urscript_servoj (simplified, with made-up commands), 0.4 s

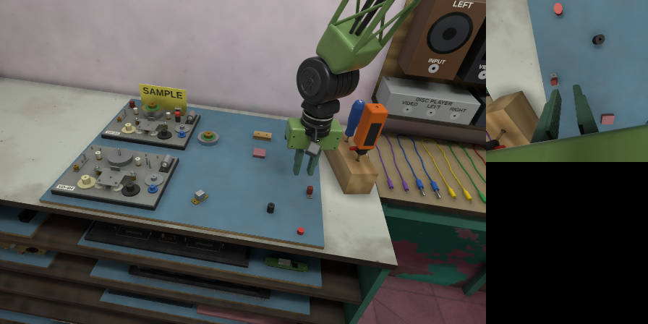R joints 5 37 121 1 22 30, 726 -54 73, 0 0 -100, 58 82 1, 22. Torso joints 620. Base. Camera 386 444 556, 58 -52 -62, -62 -78 8
servoj([0.0831, 0.6445, 2.1112, 0.0114, 0.3826, 0.5242])
rq_move(200)
set_torso([0.620])
set_base([0.000, 0.000, 0.0000])

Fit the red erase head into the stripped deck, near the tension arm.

servoj([0.1142, 0.6814, 2.1603, 0.0052, 0.3015, 0.5756])
